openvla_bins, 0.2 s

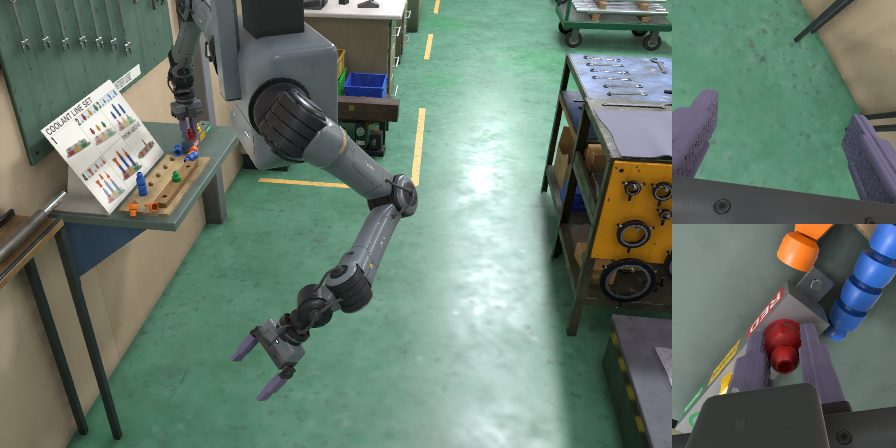R -520 -320 2269, 0 84 54, -77 35 -54, 25. L -176 314 1326, -64 73 25, -57 -67 47, 94. Base. Camera 1791, -1 -85 -53

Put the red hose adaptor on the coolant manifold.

128 128 128 128 204 177 59 128 128 128 128 128 128 255 128 128 128
